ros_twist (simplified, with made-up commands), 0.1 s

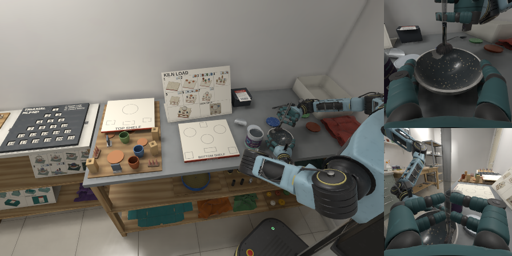R 432 -235 153, 14 99 1, 99 -14 0, 4, tips 19 -11 108, 19 10 108, -19 10 108, -19 -10 109. L 375 -194 51, 61 -77 -21, -79 -62 0, 112, tips 19 66 131, 19 -66 131, -19 -66 131, -19 66 131. Base. Camera 102 667 918, 53 -45 -72, -63 -78 2

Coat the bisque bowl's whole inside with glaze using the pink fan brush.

right_twist: {linear: {x: 0.012, y: 0.009, z: -0.009}, angular: {x: 0.00, y: 0.00, z: 0.00}}
right_gripper: {position: 0.000}
right_thumb: {thumb_x: 0.000, thumb_y: 0.000, thumb_z: 0.000}
right_index: {index_x: 0.000, index_y: 0.000, index_z: 0.000}
right_middle: {middle_x: 0.000, middle_y: 0.000, middle_z: 0.000}
right_ring: {ring_x: 0.000, ring_y: 0.000, ring_z: 0.000}
left_twist: {linear: {x: 0.000, y: 0.000, z: 0.000}, angular: {x: 0.00, y: 0.00, z: 0.00}}
left_gripper: {position: 0.112}
left_thumb: {thumb_x: 0.000, thumb_y: 0.000, thumb_z: 0.000}
left_index: {index_x: 0.000, index_y: 0.000, index_z: 0.000}
left_middle: {middle_x: 0.000, middle_y: 0.000, middle_z: 0.000}
left_ring: {ring_x: 0.000, ring_y: 0.000, ring_z: 0.000}
cmd_vel: {linear: {x: 0.000, y: 0.000}, angular: {z: 0.00}}
